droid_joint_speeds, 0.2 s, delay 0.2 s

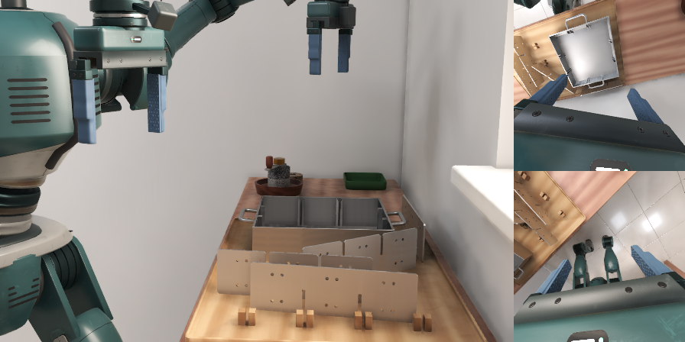R joints 112 36 -84 115 -66 99 -99, 353 -108 291, 0 0 -100, 0 -100 0, 110. L joints 7 116 9 96 118 -102 10, 343 475 346, 0 0 -100, 0 100 0, 110. Torso joints 387. Base. Camera 936 -726 397, -52 83 -19, 85 53 0

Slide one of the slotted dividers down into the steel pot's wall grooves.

[0.00, 0.00, 0.00, 0.00, 0.00, 0.00, 0.00, 0.00, 0.27, -0.27, -0.32, 0.01, -0.10, 0.02, 0.27, 0.00, 0.000, 0.000, 0.000, 0.00]
